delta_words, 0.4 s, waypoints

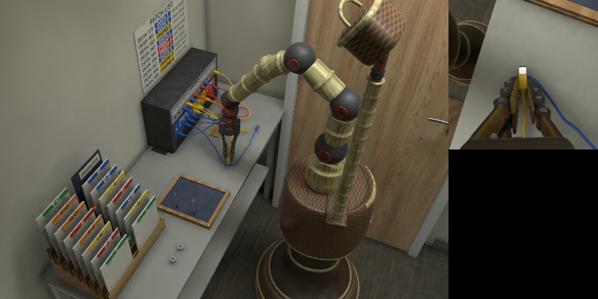R 19 1454 1426, -2 98 -20, -100 -1 6, 13. Camera 2308, 0 71 71, 100 0 0

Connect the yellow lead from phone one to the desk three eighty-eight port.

R right 27 up 91 away 8 cw 22 close 13
